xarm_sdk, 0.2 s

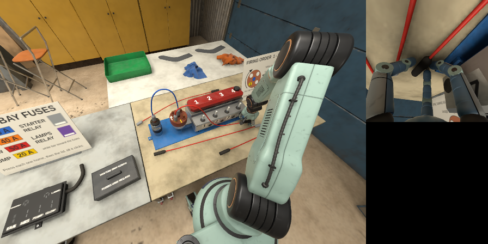R 353 -398 19, 10 -32 -94, 99 -7 13, 25, tips 0 -34 146, 12 7 146, -11 7 146. Base. Head -20 55. Camera 37 186 697, 54 -20 -82, -34 -94 0
arm.set_servo_cartesian([353.5, -397.6, 18.9, 172.4, 18.2, 83.5])
arm.set_gripper_position(148)
arm.move_thumb(0.0, -34.0, 145.9)
arm.move_index(12.0, 7.1, 146.3)
arm.move_middle(-11.4, 7.0, 146.3)
base.move(0.0, 0.0, 0.0)
head.move(-20.0, 54.9)

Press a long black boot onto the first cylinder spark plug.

arm.set_servo_cartesian([354.2, -397.6, 15.1, 171.9, 18.0, 83.2])
arm.set_gripper_position(167)
arm.move_thumb(0.0, -39.0, 146.9)
arm.move_index(12.2, 7.0, 146.4)
arm.move_middle(-11.3, 6.9, 146.3)
base.move(-0.2, -0.1, 0.0)
